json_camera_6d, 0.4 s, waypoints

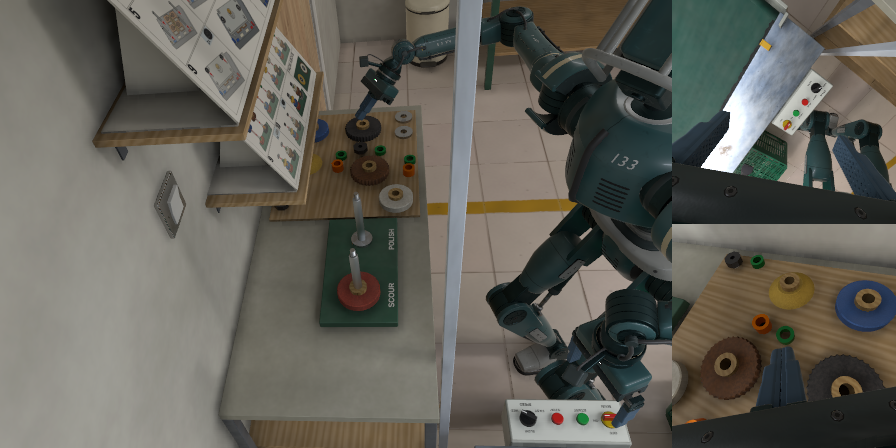R 70 -312 1598, -54 76 37, -44 -63 65, 0. L 423 264 908, 12 67 74, -31 -68 66, 110. Base. Camera 1906, -12 -67 -74
{"right": {"position": [0.070, -0.312, 1.598], "rotation": [-0.719, -0.189, -0.669, -0.436, -0.627, 0.646], "gripper": 0.000}, "left": {"position": [0.423, 0.264, 0.908], "rotation": [-0.944, 0.306, -0.126, -0.310, -0.680, 0.665], "gripper": 0.110}, "base": [0.000, 0.000, 0.000]}

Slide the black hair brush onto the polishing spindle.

{"right": {"position": [0.074, -0.341, 1.644], "rotation": [-0.721, -0.188, -0.667, -0.432, -0.631, 0.645], "gripper": 0.054}, "left": {"position": [0.423, 0.264, 0.908], "rotation": [-0.944, 0.306, -0.126, -0.310, -0.680, 0.665], "gripper": 0.110}, "base": [0.000, 0.000, 0.000]}
